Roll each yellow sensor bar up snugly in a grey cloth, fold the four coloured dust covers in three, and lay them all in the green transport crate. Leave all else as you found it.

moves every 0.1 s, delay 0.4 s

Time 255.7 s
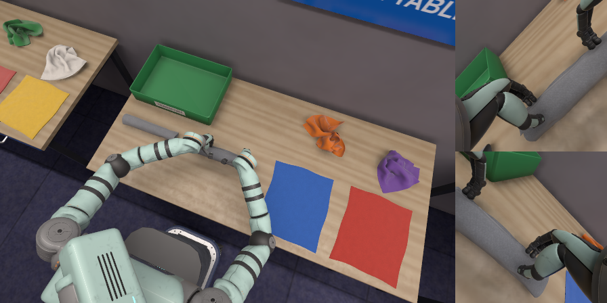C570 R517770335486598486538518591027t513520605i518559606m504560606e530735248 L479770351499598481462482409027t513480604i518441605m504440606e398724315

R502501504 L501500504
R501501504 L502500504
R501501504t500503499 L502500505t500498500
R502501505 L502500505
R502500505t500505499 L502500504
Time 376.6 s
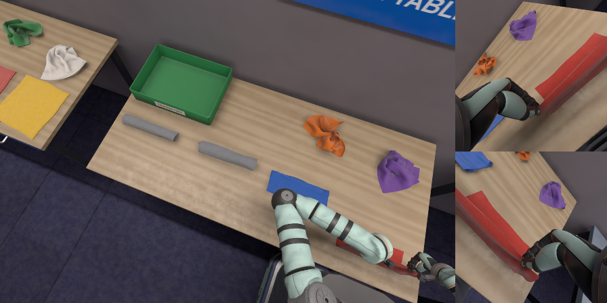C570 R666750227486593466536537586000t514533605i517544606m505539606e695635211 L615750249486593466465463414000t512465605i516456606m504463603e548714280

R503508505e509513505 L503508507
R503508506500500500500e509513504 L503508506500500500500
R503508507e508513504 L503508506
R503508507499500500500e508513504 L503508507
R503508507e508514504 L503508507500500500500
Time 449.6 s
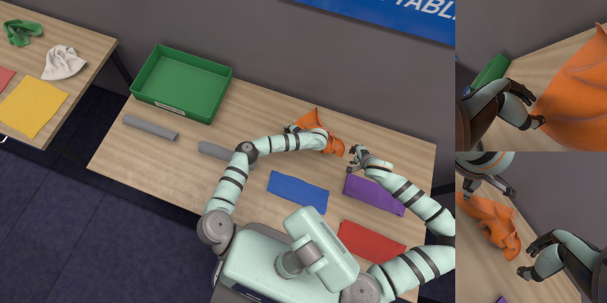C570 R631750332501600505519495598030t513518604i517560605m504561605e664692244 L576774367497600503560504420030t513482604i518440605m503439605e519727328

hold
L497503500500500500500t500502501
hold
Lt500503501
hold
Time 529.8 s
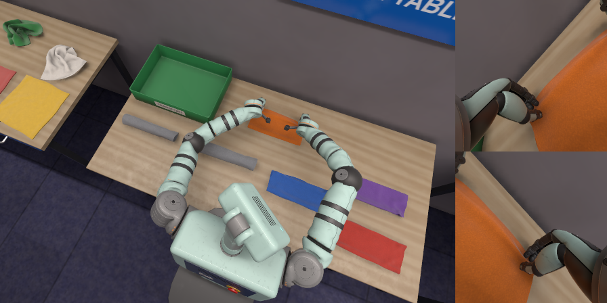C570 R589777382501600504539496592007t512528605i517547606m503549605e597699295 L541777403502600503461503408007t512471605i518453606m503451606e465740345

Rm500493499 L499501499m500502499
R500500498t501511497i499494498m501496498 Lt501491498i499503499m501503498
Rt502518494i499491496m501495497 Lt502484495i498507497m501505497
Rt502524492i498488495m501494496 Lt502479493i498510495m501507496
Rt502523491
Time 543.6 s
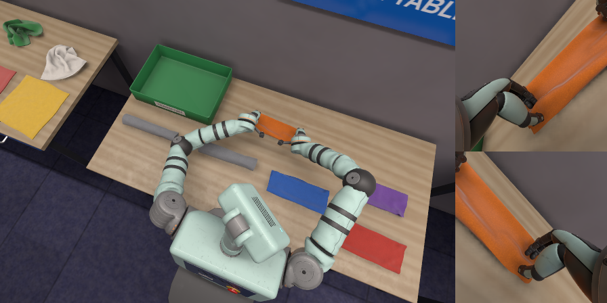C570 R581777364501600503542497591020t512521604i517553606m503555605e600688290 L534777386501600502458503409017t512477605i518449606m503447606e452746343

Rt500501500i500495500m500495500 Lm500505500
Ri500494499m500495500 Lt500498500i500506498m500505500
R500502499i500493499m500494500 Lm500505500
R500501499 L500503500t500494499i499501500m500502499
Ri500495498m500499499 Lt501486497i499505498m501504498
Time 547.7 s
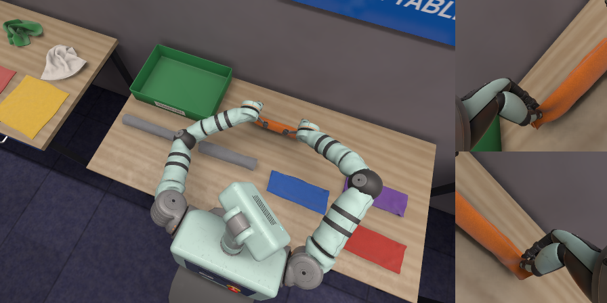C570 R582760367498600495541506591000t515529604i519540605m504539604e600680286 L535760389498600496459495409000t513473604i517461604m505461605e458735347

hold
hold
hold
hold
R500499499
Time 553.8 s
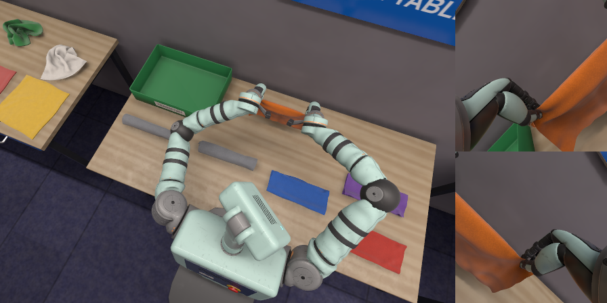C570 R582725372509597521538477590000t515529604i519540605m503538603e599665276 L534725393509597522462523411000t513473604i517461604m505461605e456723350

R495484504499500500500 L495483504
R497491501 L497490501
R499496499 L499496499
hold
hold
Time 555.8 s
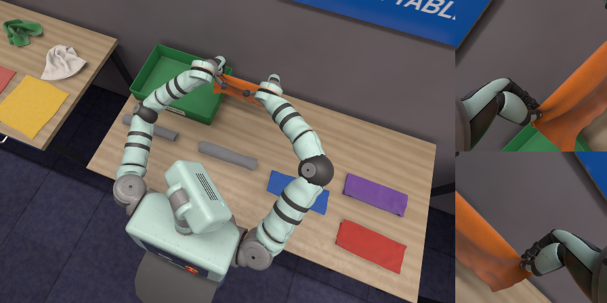C570 R537712394509598519538479590000t514529604i519540605m503538603e552663295 L488712414508598520462522410000t513473604i517461604m505461605e415714368

B500560500
B500555500
B500548500
B499540500
B499532500
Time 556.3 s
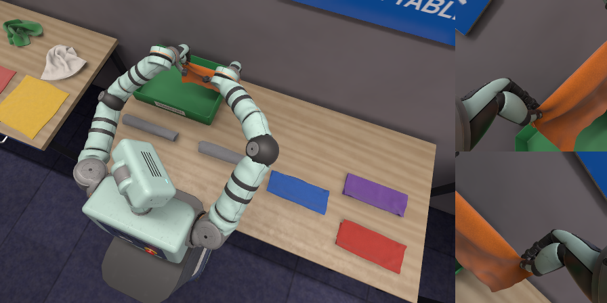C570 R502712408509598519538479590000t514529604i519540605m503538603e519663309 L454712428509598520462522410000t513473604i517461604m505461605e381714381

B500523500
B500514500
hold
hold
hold
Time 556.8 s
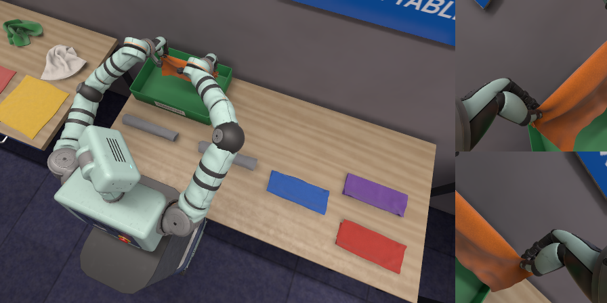C570 R483712416509598519538479590000t514529604i519540605m503538603e500663317 L435712436509598520462522410000t513473604i517461604m505461605e362714389

hold
hold
hold
hold
hold
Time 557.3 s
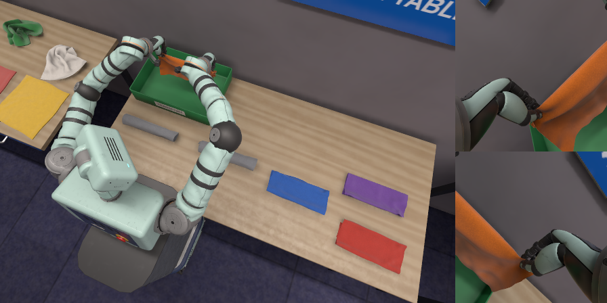C570 R483712416508598519538479590000t514529604i519540605m503538603e498663317 L435712436508598520462522410000t513473604i517461604m505461605e361714390

hold
hold
hold
hold
hold
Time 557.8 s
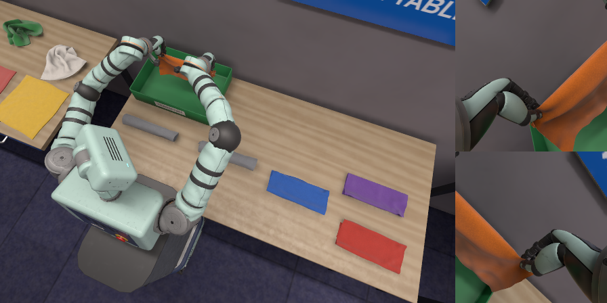C570 R483712416509598519538479590000t514529604i519540605m503538603e498663317 L434712436509598520462522410000t513473604i517461604m505461605e361714390

R500501505502500499500 L500501505502500499500
R501504513504500499500 L501504513503500499500
R501508520505500498500 L501508520505500498500
R501511524506500498500 L501511524506500498500
R501514524506500498500 L501513524506500498500
R501515521506500498500 L501514522506501498500
R501516518506500498500 L501516518505501498500
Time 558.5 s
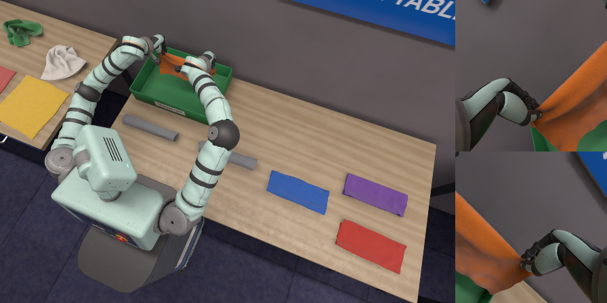C570 R483714420510597522538476589000t514529604i519540605m503538603e497664319 L435714441510597523463525411000t513473604i517461604m505461605e361715389

R501517515505500498500 L501517515504500498500
R501518511504500499500 L501518512504500498500
R501519508503500499500 L501518508503500499500
R501520505e494514509 L500520504
R501522502501500500500 L500522502
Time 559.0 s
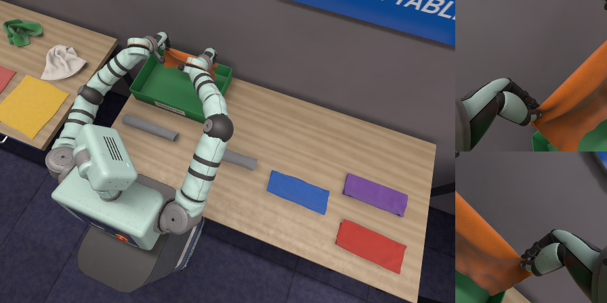C570 R484724434514594532537465586000t514529604i519540605m503538603e493675330 L436724455514594532463535414000t513473604i517461604m505461605e361722389

R500523500 L500524501
R500526498 L501525499
R499522495499500500500 L499522495499500500500
R497517490498500501500 L496517490498500501500
R493513482497500502500 L493512482496500501500
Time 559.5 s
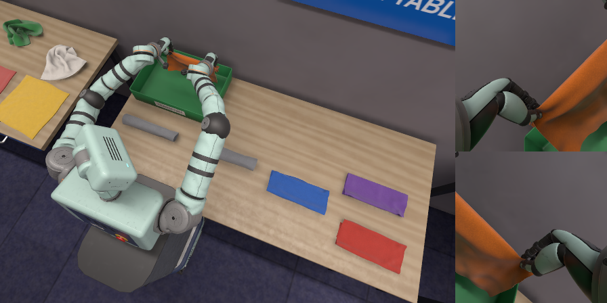C570 R484735438514593534536463585000t514529604i519540605m503538603e491680333 L436735458514593534464537415000t513473604i517461604m505461605e360727388

R491512476495500502500e503495497 L490511477495500502500
R491511475493500502500e502494497 L490510476494500503500e490505499
R492510477493500503500e503496498 L491511478493500503500
R492510478493500504500 L492511478492500503500
R492510478492500503500 L492510478492500503500
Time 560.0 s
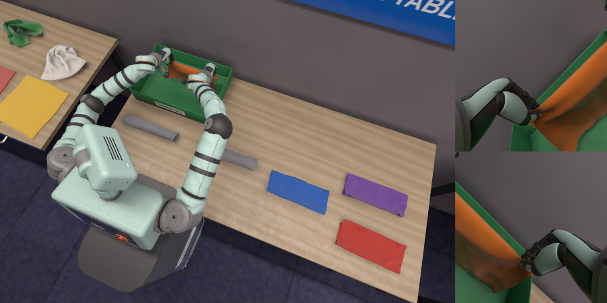C570 R482747431512595530537468587000t514529604i519540605m503538603e493682333 L434747451513595530463532413000t513473604i517461604m505461605e355735386

R492510478492500503500 L491510478493500504500
R491510478493500503500 L491509478493500504500
R491510478493500503500 L491509478492500503500
R492509478493500503500 L491509478492500503500
R492510478493500503500 L492510478493500503500
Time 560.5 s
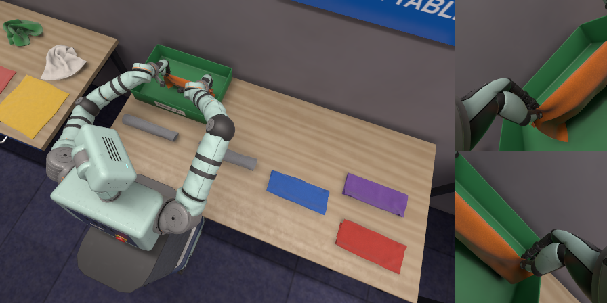C570 R477754419507598517538482591000t514529604i519540605m503538603e495679331 L429754439507598517462519410000t513473604i517461604m505461605e350737385

R492510478493500503500 L492510479493500503500
R493507482494500502500e498500501 L493507483494500503500
R495504487495500501500e497499501 L495504487496500502500
R497502493 L498501493
R499499497
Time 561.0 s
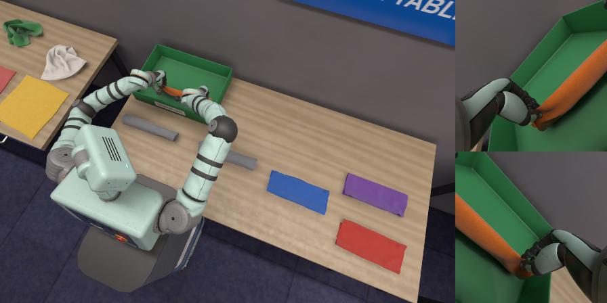C570 R472760407501600504539495592000t514529604i519540605m503538603e497678329 L424760428502600504461504408000t513473604i517461604m505461605e345740383

hold
L500498499
hold
hold
R501498501502500500500 L500498501501500499500
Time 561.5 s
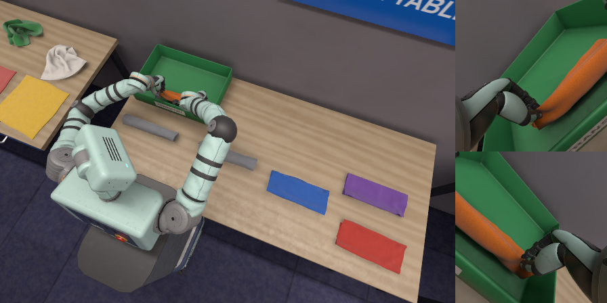C570 R470762404500600500539500592000t514529604i519540605m503538603e496677329 L422762424500600500461500408000t513473604i517461604m505461605e344740383

R502498504504500499500 L501498504504500498500
R503500507507500498500 L503499506506500498500
R504501510508500497500 L504499508508500497500
R505502511508500496500 L504498510508500497500
R505503511508500496500 L504498510508501497500
R505504511509500497500 L505501510509500496500
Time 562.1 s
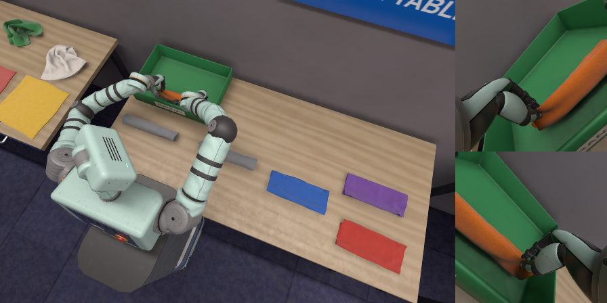C570 R471762406501600504539496592000t514529604i519540605m503538603e496678329 L423762426502600504461505408000t513473604i517461604m505461605e344741383

R505505511509500497500 L505503510508500496500
R504508508 L504505507505500498500
R503509504 L501508504
R501509500499500501500 L500510500499500501500
R499509496496500502500e496505504 L499511496496500502500
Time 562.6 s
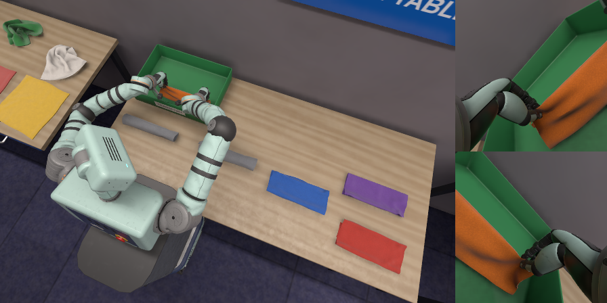C570 R474765414508597521538477590000t514529604i519540605m503538603e496684332 L426763433509598520462522410000t513473604i517461604m505461605e344745382

R498507495493500503500 L499509495493500502500
R498505495492500503500 L498507495492500503500
R498503494492500503500 L498505494491500504500
R498504493491500504500 L498505493491500504500
R499504493491500504500 L498505493491500504500
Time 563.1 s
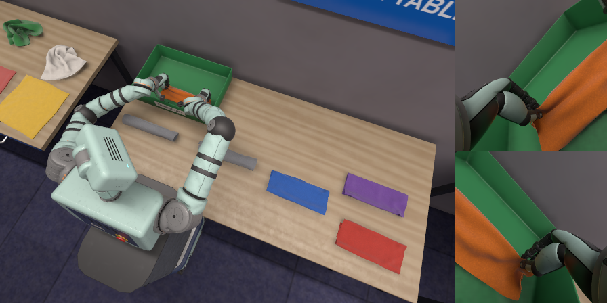C570 R474770414507598518539481590000t514529604i519540605m503538603e495687334 L426769434507598517461519410000t513473604i517461604m505461605e344747381

R498504493491500504500 L498505493492500504500
R498504493491500503500 L497505494492500503500
R498505493492500503500 L497505493492500503500
R498504494494500503500 L498504494493500503500
R499503495495500502500 L499502495495500502500
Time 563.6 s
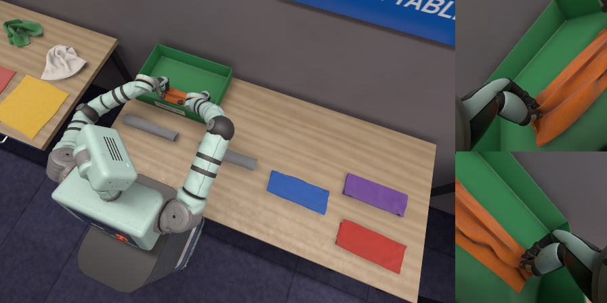C570 R473773411500600501539499592000t514529604i519540605m503538603e494687334 L425773430500600501461501408000t513473604i517461604m505461605e347746382

L499500497
hold
hold
hold
R501503497501500500500t500517494i497490495m501499499 L501501500t502482494i499509496m499503498
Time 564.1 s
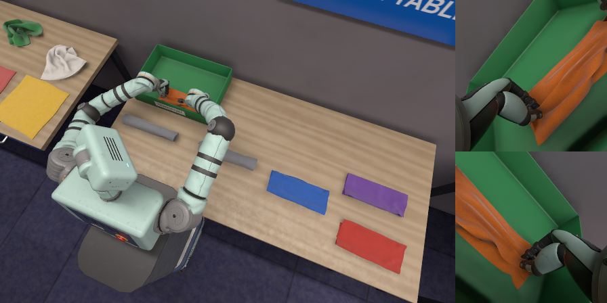C570 R472775408495599489539512591000t514529604i519540605m503538603e495690335 L423775427496599489461488409000t513473604i517461604m505461605e348745383

R501505497502500499500t499505498i499502500m500508502 L501502500502500500500t501493498i500496500m499493500
Rt499494500i499514501m500517502 Lt500504500i501484501m499486501
Rt499490500i499517500m500515501 Lt500508500i501481501m500483501
Rt499488501i498519500m501516501 Lt500511501i501481500m500485500
Rt500492501i498519500m501517502 Lt500508500i501485499m500485500
Rt500497500i498517500m501516502 Lt500503500i501488499m500488500
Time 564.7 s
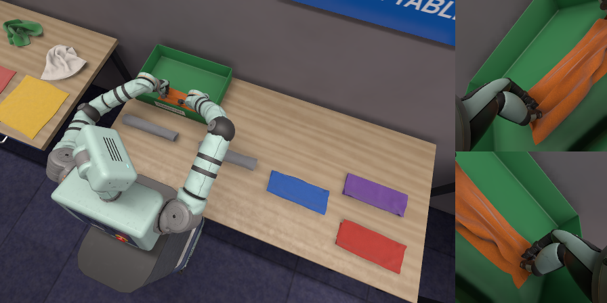C570 R472776408495599491539511592001t513530604i519543605m503543604e495689335 L423776427496599490461489409003t513471604i517456605m504456605e348745382

Ri498514500m501514502 L500501500m500491500
Li500495501
Ri499506501 Lt500494499i500498501m500498501
R501504499i499503502m501507503 Lt501487498i499505501m500503501
Ri500502502m500506503 Lt502481495i499510499m500506500
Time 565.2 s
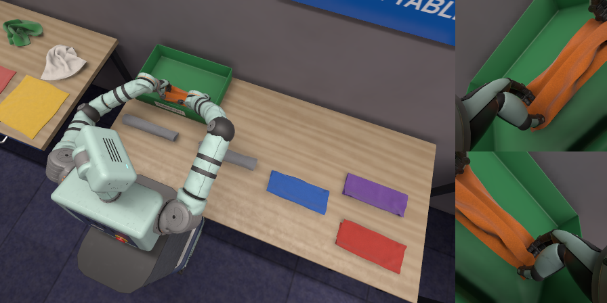C570 R472776408496599491539510592030t513519604i517562603m504560603e495690335 L423776427496599491461490409031t513481604i518437604m504438604e348745382

Ri500501502m500505503 Lt502483495i499511499m500506500
Ri500500501m500504503 Lt501490497
Ri500500501m500504503 Lt498516504i501497502m499499502
R501503499i500499501m500504503e497502502 L500497499t498520505
R501499499499500500500i501499501m500504503 L500493500t498519504i501494502m499497502
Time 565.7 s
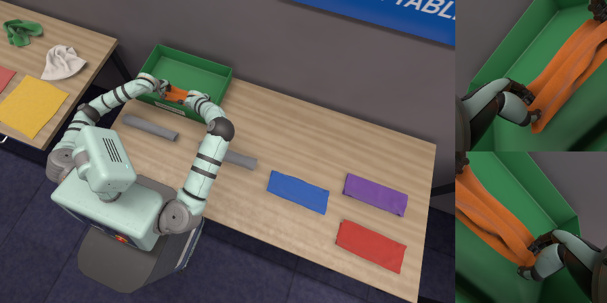C570 R472775408496600491539510592031t513519604i517564605m504562604e495689335 L423776428496599491461490409010t514465601i517443604m504442604e348745382

R502495501500500500500i501498501m500504503 L501489502501499500500t500508501i500495501
R503490503501500499500m500503502 L502484503502499499500t500502500i500499500
R503486505503500499500i500497500 L503483505503500498500
R504486508504500498500i500498499m500498499 L504485509505500498500i500502500
R504489509505500498500m500496498 L505489511505500498500i500501500
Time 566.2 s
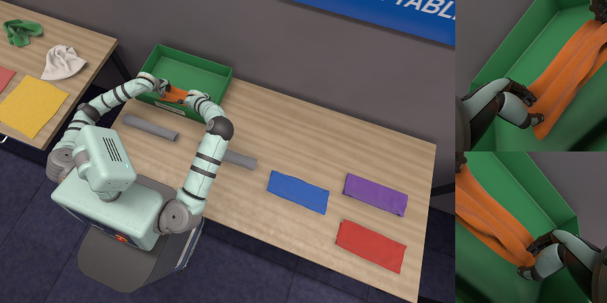C570 R472775408496600491539510592031t513519604i517562606m504562606e494688335 L423775428496599490461490408027t512480605i518440606m503441606e348745382

R504493508505500498500m500496498 L505494511504500498500
R503496506 L504497507503500499500
Li500500499
L500498499
hold
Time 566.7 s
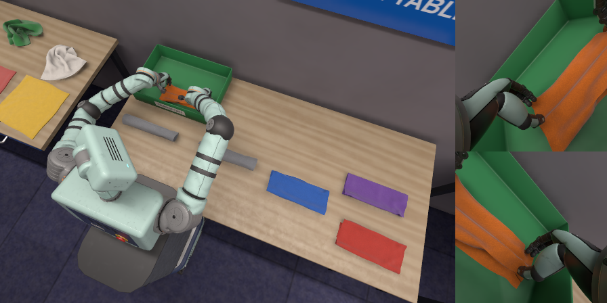C570 R474769413500600498539502592029t513519604i518559605m504561606e494686334 L426768434499600498461498408028t513481604i518441606m503440606e351742384

hold
R499499503501500500500t500503500i500496500m500496499 L501499500501500500500t500496500i500503500m500504499
R498500508502500500500t500504500 L502500502501500499500i500501500m501502499
R496501511502500500500t499500500i500499500m500499500 L502502504501500499500t501491498i500505499m501504499
R495502512502500499500t500505499i500496499m500498500 L502504505502501499500t500499500i500502500m500502500
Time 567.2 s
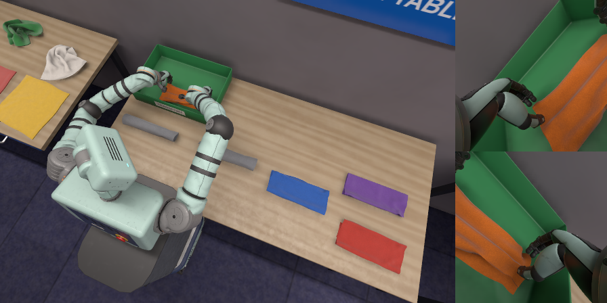C570 R475769414500600499539501592028t513519604i518559605m504560606e494687334 L426768435500600499461499408028t513481604i518441605m503440606e351742384

R497503509t500501500i500499500 L501505503t500495499i500503500m500502500
R498505505501500500500t500504499i500496499 L501507501t499503501i500499501
R499508501t501509498i500494498m500497499 L501509499t500498500i500501500
R500510499t500500501i500499500m499500500 L500511499t500503500i500500501
R501510499t500503500i500498500m500498500 L500510499t500502500
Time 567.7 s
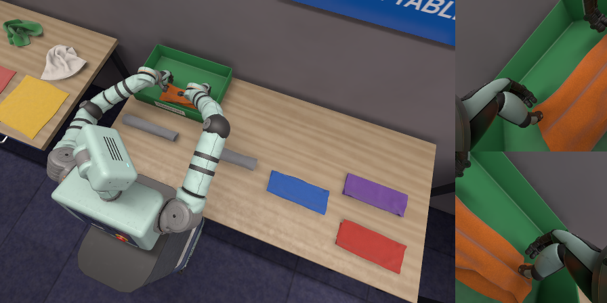C570 R473770421501600501539498592020t513523604i518555605m504556605e490691337 L427770437501600502460502408018t513475604i518445605m503444605e351743384

R501508498t499495501i500505501m500501500 L500508498
R500504498 L500504498
Li500500499m500499500
Rt500496501m500501501 Lt500501501
hold
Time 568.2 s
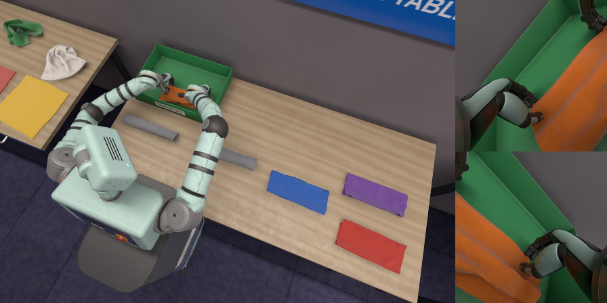C570 R473775421501600502539498592014t513526604i518552605m503554605e490695338 L428776438501600502460502408019t513476604i518445606m504445605e352745383

Rt500496501 Lt500502501
hold
Rt500499501i500499501m500497500 Lt500499500i500501500m500501500
R500500498t500503501i500497501m500494500 L500501498t500496500i500504500m500504500
R499500496i500496500 L499501497
R499500496t500504500i500493499m500494499 L498502497t501496500i500504500m500504500
R499501496t500505500i500493500m500494500 L499502497t501496500i500504500m500504500
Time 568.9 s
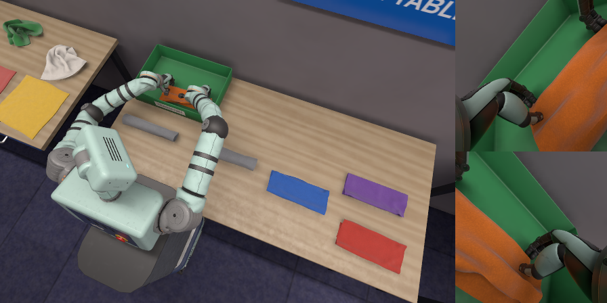C570 R473776421501600502539498592019t513524604i518556605m504555606e490695339 L428776437501600502460502408019t512476604i518445605m504444605e352746382

R499502496t500504500i500495500m500494500 L499502497t500496500i500505500m500504500
R499501497t500503500i500495500m500495500 L499503497i500505500m500504500
Rt500503500i500494499m500494499 L499503498t501496500i500506500m500504500
R500502499t500504500i500494499m500493499 Li500506499m500505500
Rt500505500i500493499m500493499 Lt501496500i499507499m500505500
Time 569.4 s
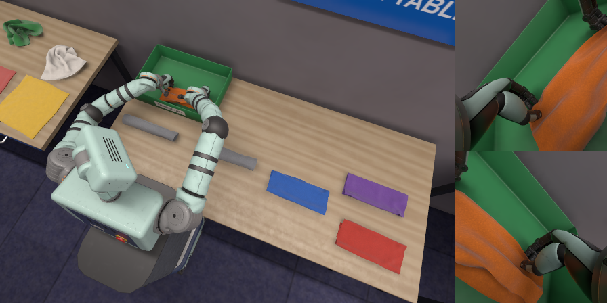C570 R472776420500600502539498592003t513532604i518548606m504547606e490694338 L427776436501600502460502408008t512470604i518449606m504450605e351746382

Rt500501500i499493499m500498499 L499503499t501501500i499507499m500505500
R500503498t500508497m500495497 Li499507499m500506500
Rt501516495i498489496m501492496 Li500503499m500506499
R500502498t502521492i498486494m501489495 L499504499m500507499
Lt501493498i499506498m500503498
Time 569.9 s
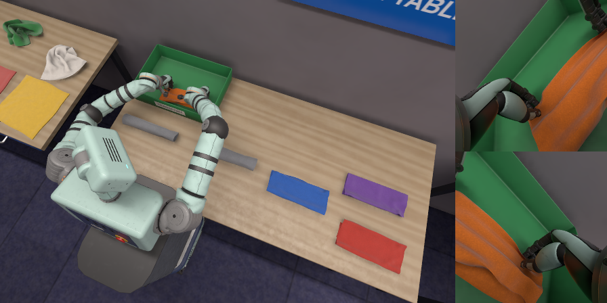C570 R472775420501600502539498592001t513531606i519546606m503544607e490694338 L427776436501600502460502408002t512468605i518454606m504454606e350746382

Lt502486496i499510496m500504497
Lt502480493i498513494m501506496
hold
hold
Li495507497
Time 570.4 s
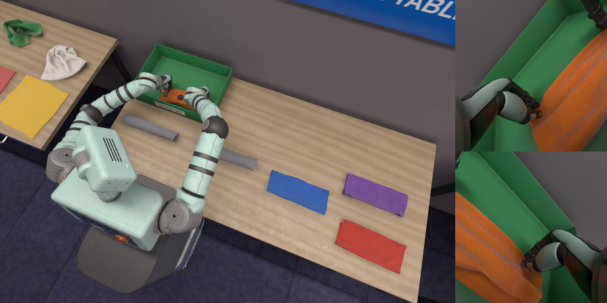C570 R472776419501600502539498592000t512533605i514545606m503543607e490694338 L427776436501600502460502408000t512470605i518457606m503458606e350746382

R501500500 L500502500t503480493
R500496499499500500500 L499498500499500501500m500508496
R500491498498500500500 L498491499i500506497
R500484497 L498484498499499501500
R499479494 L498478495t507480493
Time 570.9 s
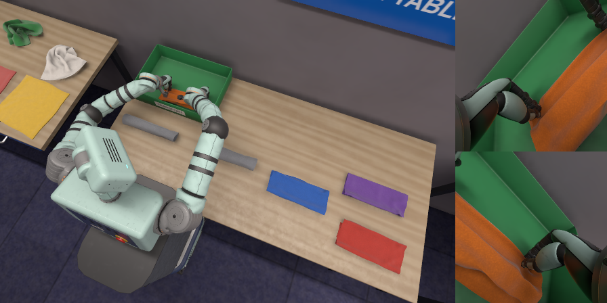C570 R472776419500600502539498592000t512533605i514544606m503543607e490694338 L427776436501600502460502408000t508469604i516464603m504456606e351746382

R498478492 L497477493
R498480492 L497480492
R497485493 L498485493
R498490495 L499490495
R500495497
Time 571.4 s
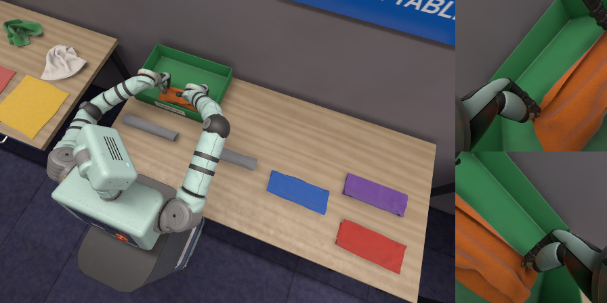C570 R472768418500600501539499592000t513532605i514544606m504542607e491688336 L426768434500600500461500408000t509468604i516466602m503456606e350743383

hold
hold
hold
hold
hold
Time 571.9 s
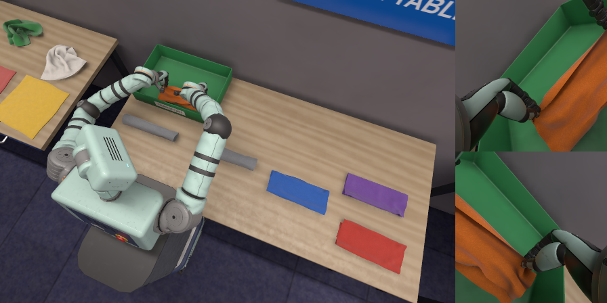C570 R471763416500600500539500592000t513532605i514544606m504542607e492685335 L426764433500600500461500408000t509467604i516466602m503456606e349741384

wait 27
R500495497 L499493497
R499490494500500501500 L498488495
R498485491 L497484493
R497482490 L496481492
R496481488499500500500e499487494 L496479490
R496481487 L495480490
R496483487 L495482489
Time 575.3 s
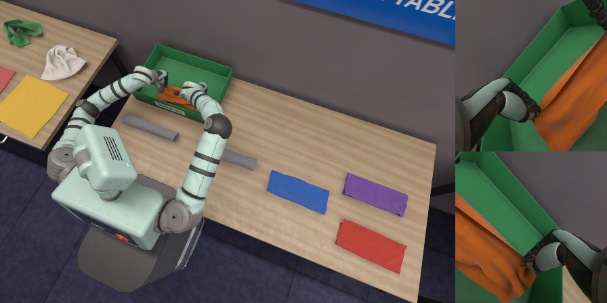C570 R470761415500600500539500592000t513532605i514544606m504542606e493682333 L425761432500600500461500408000t509467604i516466602m503456606e349740385

R495483487 L496482488
R496486488 L496486489
R497490490 L497491491
R498495494 L498495495
R500498498
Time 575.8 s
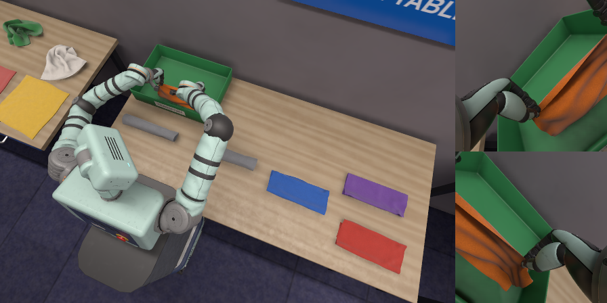C570 R468752409500600500539500592000t513532605i514544606m504542606e494674328 L423752426500600500461500408000t509467604i516466602m503456606e346735386

hold
hold
hold
hold
R500498498 L500498499
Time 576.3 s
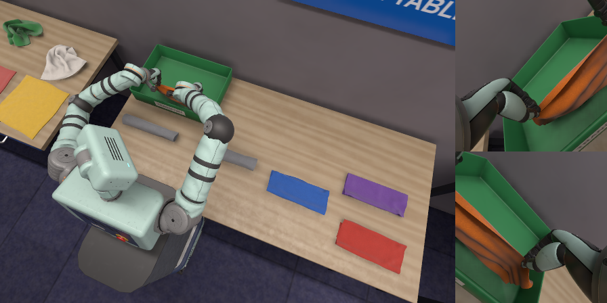C570 R467749406500600500539501592000t513532605i514544606m504542606e494672327 L421749424500600500461500408000t509467604i516466602m503456606e345734386

R501498498 L501498499
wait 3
R500492500501500500500 L500491500
R501485501 L500484501501501500500
R502478503502500499500 L502478503502501499500
R503473505503500498500 L503474506503500499500
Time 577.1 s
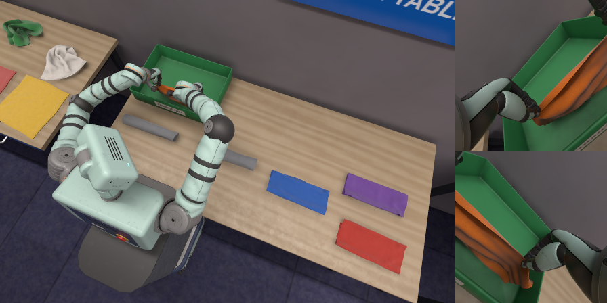C570 R467749406500600499539501592000t513532605i514544606m504542606e494672327 L422749424500600500461500408000t509467604i516466602m503456606e345734386

R504472507503500498500 L504472508503500499500
R504474509503500499500 L504473510503500499500
R505475511503500499500 L505475511503500499500
R506476512503500499500e496498502 L505477512503500499500
R506478513503500499500 L506477514503500499500
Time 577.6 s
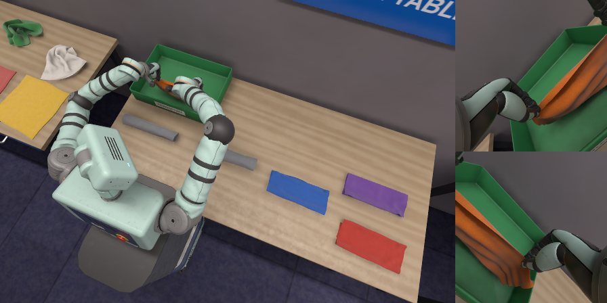C570 R468739408501600503539497592000t513532605i514544606m504542606e494668324 L423739427501600503460503408000t509467604i516466602m503456606e348727388

R507479515504500498500 L507477516504500498500
R509481517504500498500 L508481518504500498500
R509481519503500499500 L509482520504500499500
R507486516503500499500 L508485517503500499500
R505490511 L505489511503500499500
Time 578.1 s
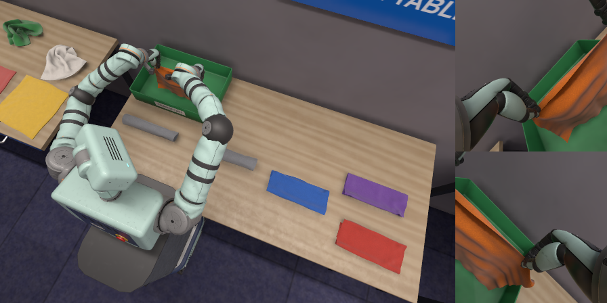C570 R471726416503600508539491592000t513532605i514544606m504542606e492667325 L426726435503600508461508408000t509467604i516466602m503456606e354720389

R503493504 L502494504
L500497500
hold
R500499499
hold
